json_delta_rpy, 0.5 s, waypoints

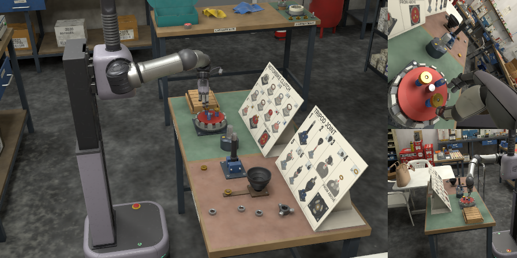R 452 40 118, 0 1 -100, -23 -97 -1, 40, tips 13 13 105, 20 66 105, 5 65 105, -8 34 55. Base. Camera 97 -1825 1123, 13 85 -52, 99 -17 -2

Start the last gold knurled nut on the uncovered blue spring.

{"arm": {"position": {"x": -16.9, "y": -12.8, "z": 0.6}, "rotation": {"roll": -0.5, "pitch": 0.3, "yaw": 70.9}, "grip": 0.50, "thumb": {"thumb_x": 0.2, "thumb_y": 0.0, "thumb_z": 0.0}, "index": {"index_x": 0.0, "index_y": -0.1, "index_z": 0.0}, "middle": {"middle_x": -0.5, "middle_y": 0.1, "middle_z": -0.1}, "ring": {"ring_x": 0.0, "ring_y": 0.1, "ring_z": -0.7}}, "base": {"forward": 0.0, "left": 0.1, "turn_left": 0.0}}
